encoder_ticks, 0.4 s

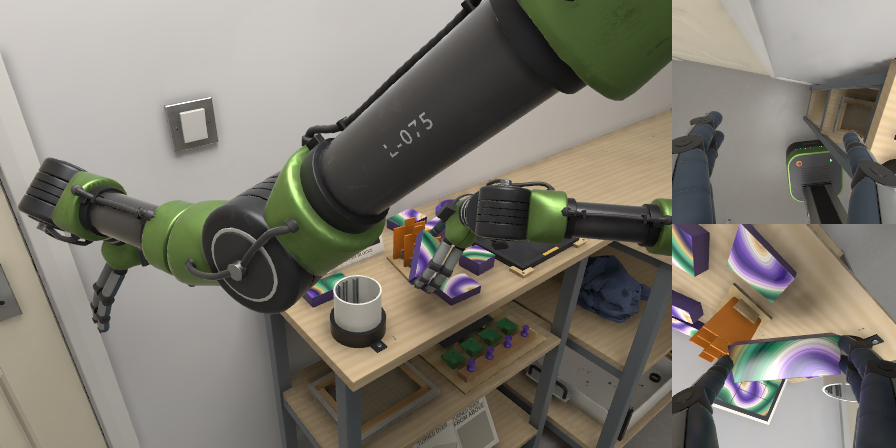R joints -26 -24 114 -60 -70 -70, 433 -192 114, 53 -3 -85, -39 88 -28, 112, tips 0 -64 146, 12 65 148, -12 65 148. L joints 8 38 52 41 -95 70, 703 226 149, 16 -4 -99, -19 -98 1, 126, tips 0 75 145, 12 -74 147, -12 -74 147. Torso joints 777. Base. Camera 61 506 633, 57 -66 -50, -77 -64 -3
1758,1777,3343,1365,1253,1252,112,0,-64,146,12,65,148,-12,65,148,2139,2482,2638,2517,965,2841,126,0,75,145,12,-74,147,-12,-74,147,777,0,0,2048

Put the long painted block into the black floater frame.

1873,1722,3390,1446,1205,1608,97,0,-27,147,12,33,150,-12,34,150,2139,2483,2637,2517,966,2840,126,0,75,145,12,-74,147,-12,-74,147,777,0,0,2048
